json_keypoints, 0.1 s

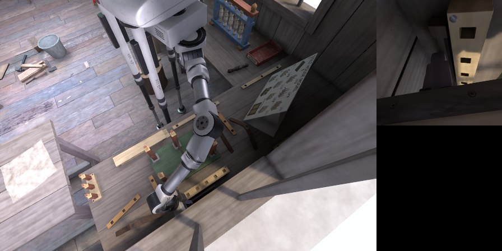R 662 -433 35, 36 39 -84, -93 19 -31, 0. Base. Camera 713 -411 956, -35 26 -90, 68 73 -6
{"arm": {"points": [618.8, -480.0, 136.1, 671.7, -434.5, 38.0, 653.1, -430.8, 31.7]}, "base": [0.0, 0.0, 0.000]}

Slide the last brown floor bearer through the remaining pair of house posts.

{"arm": {"points": [619.9, -474.1, 134.2, 672.8, -428.8, 36.0, 654.2, -425.1, 29.7]}}
